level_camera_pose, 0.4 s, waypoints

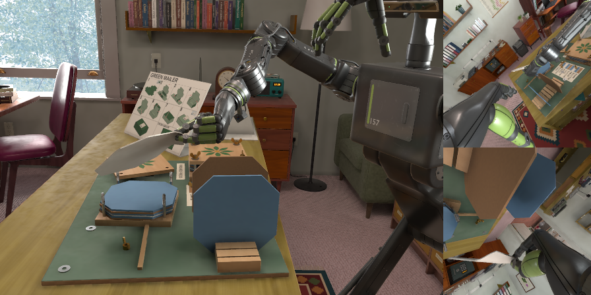R -83 246 847, -95 19 -23, 30 53 -79, 0, tips 14 41 124, 17 52 125, 6 45 62, -10 43 56, -22 41 51. L 233 48 741, 0 100 0, 99 0 -14, 96, tips 15 12 123, 21 -106 124, 4 -106 125, -13 -107 122, -28 -104 102. Base. Camera 508, 1 31 95, 100 -2 0
R479561462405519477530553421000t500500500i500500500m500500500r500500500l500500500 L558512435500600500599500486096t500500500i500500500m500500500r500500500l500500500 B500500500

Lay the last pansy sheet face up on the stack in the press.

R477565473407513465532576443000t505522490i504477488m500499501
